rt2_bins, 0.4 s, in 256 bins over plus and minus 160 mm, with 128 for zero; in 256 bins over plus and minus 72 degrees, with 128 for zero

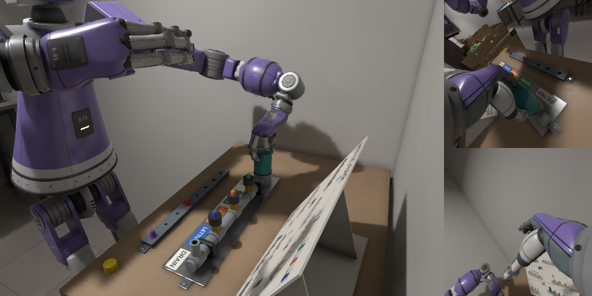R 416 -106 1316, 4 97 -24, 95 4 30, 96, tips 15 -12 123, 21 106 124, 4 106 125, -13 107 122. L 420 323 967, 0 1 -100, 35 94 1, 54, tips 14 -12 124, 24 -81 125, 6 -80 125, -10 -43 56. Base. Camera 712 -427 1356, -46 78 -42, 87 49 -4

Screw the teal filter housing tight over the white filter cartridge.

0 128 128 128 128 128 128 0 128 128 128 128 128 128 128 128 128 128 128 128 128 128 128 128 128 205 86 128 130 128 128 124 128 128 124 128 128 130 134 128 128 128
